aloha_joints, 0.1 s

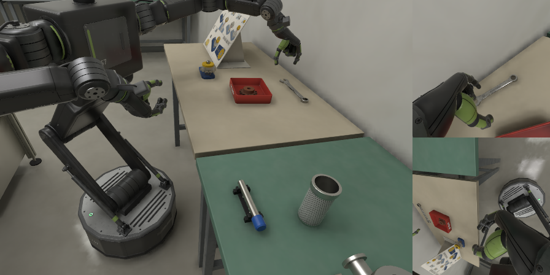R joints 90 69 -89 129 -58 48 -50, 348 -71 1014, -9 100 -4, 12 -3 -99, 36, tips 15 21 124, 24 72 125, 6 72 125, -10 40 66, -22 39 60. L joints 115 63 -114 79 71 -67 61, 573 492 983, 2 -4 -100, -77 -64 1, 47, tips 15 -5 123, 15 -89 124, 6 -44 74, -10 -40 66, -21 -40 59. Torso joints 360. Base. Camera 740 -534 1325, -36 70 -61, 87 49 4
[1.999, 1.104, -1.997, 1.386, 1.241, -1.176, 1.064, 0.49, 0.015, -0.005, 0.123, 0.015, -0.089, 0.124, 0.006, -0.044, 0.074, -0.010, -0.040, 0.066, -0.021, -0.040, 0.059, 1.575, 1.205, -1.552, 2.253, -1.016, 0.839, -0.878, 0.38, 0.015, 0.021, 0.124, 0.024, 0.072, 0.125, 0.006, 0.072, 0.125, -0.010, 0.040, 0.066, -0.022, 0.039, 0.060, 0.360, 0.000, 0.000, 0.000]

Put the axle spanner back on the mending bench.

[2.093, 1.108, -2.018, 1.470, 1.255, -1.288, 1.080, 0.49, 0.015, -0.004, 0.123, 0.015, -0.089, 0.124, 0.006, -0.043, 0.074, -0.010, -0.040, 0.066, -0.021, -0.040, 0.059, 1.574, 1.203, -1.553, 2.252, -1.017, 0.838, -0.878, 0.37, 0.015, 0.021, 0.124, 0.024, 0.072, 0.125, 0.006, 0.073, 0.125, -0.010, 0.040, 0.066, -0.021, 0.039, 0.059, 0.360, 0.000, 0.000, 0.000]
